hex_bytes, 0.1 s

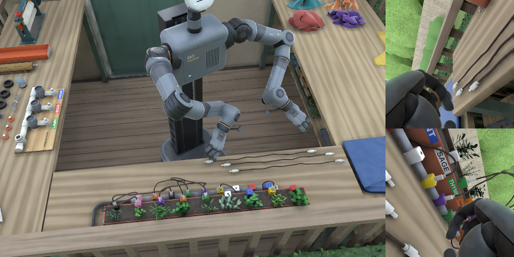R 37 1338 862, -57 81 -11, -10 -21 -97, 5, tips 17 31 107, 25 62 108, 6 44 75, -13 40 67. L 510 1327 1008, 57 82 9, -44 20 88, 5, tips 17 -31 107, 25 -62 109, 6 -44 75, -13 -40 67. Base. Camera 1412, -2 80 61, 100 3 0

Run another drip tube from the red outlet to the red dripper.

8267FB833800800800F2380080080080080080080080080080080080082271385F8077F57F3F18800800800800800800800800800800800800800800800
